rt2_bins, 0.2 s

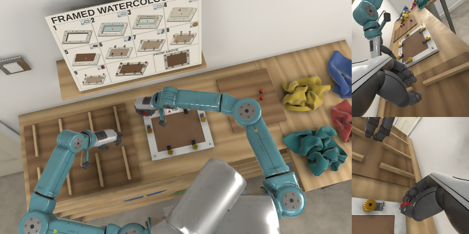R 590 115 873, -1 0 -100, 56 83 0, 7, tips 16 35 124, 24 57 126, 7 58 125. L 478 275 909, 0 0 -100, -31 95 0, 25, tips 15 -27 124, 24 -66 125, 6 -67 126. Base. Camera 65 119 2159, 35 -9 -93, -25 -97 0

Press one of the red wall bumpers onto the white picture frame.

0 128 127 125 128 128 128 255 128 128 128 128 128 128 128 128 128 128 128 128 128 128 128 189 128 128 128 128 128 128 128 128 128 128 128 128
